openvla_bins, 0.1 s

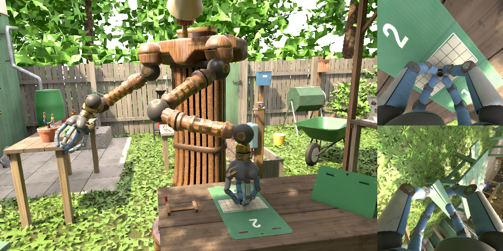R -637 111 1315, -41 86 -30, -88 -46 -10, 50, tips 0 -35 179, 35 0 179, 0 35 179, -35 0 179. L 224 310 1060, 3 98 20, -99 5 -10, 24, tips 0 23 177, 22 0 176, 0 -20 176, -20 0 175. Base. Camera 552, -3 -98 -21

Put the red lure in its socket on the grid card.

128 128 128 128 128 128 65 128 128 128 128 128 128 128 128 128 128 128 128 126 120 126 128 128 128 42 128 129 128 129 128 129 128 125 129 126 128 129 128 128 128
